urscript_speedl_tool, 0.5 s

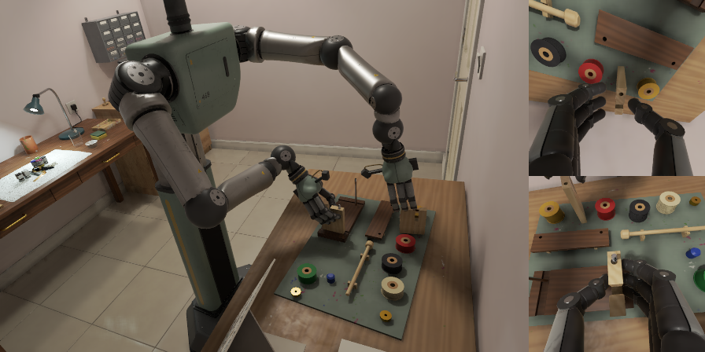R 113 679 867, 55 75 -36, -52 -3 -85, 11, tips 0 -16 145, 23 13 146, 0 13 146, -23 13 146. L 316 635 836, 22 97 -7, 29 0 96, 32, tips 0 26 145, 23 -24 146, 0 -24 146, -23 -24 146. Base. Camera 762, -7 51 86, 99 15 0

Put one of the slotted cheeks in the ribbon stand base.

speedl(in_tool([0.007, 0.001, -0.006, 0.00, 0.00, 0.00]), a=5) # right
rq_move(255) # right
set_thumb([0.000, 0.000, 0.000]) # right
set_index([0.000, 0.000, 0.000]) # right
set_middle([0.000, 0.000, 0.000]) # right
set_ring([0.000, 0.000, 0.000]) # right
speedl(in_tool([0.000, 0.000, 0.000, 0.00, 0.00, 0.00]), a=5) # left
rq_move(190) # left
set_thumb([0.000, 0.000, 0.000]) # left
set_index([0.000, 0.000, 0.000]) # left
set_middle([0.000, 0.000, 0.000]) # left
set_ring([0.000, 0.000, 0.000]) # left
set_base([0.000, 0.000, 0.000])
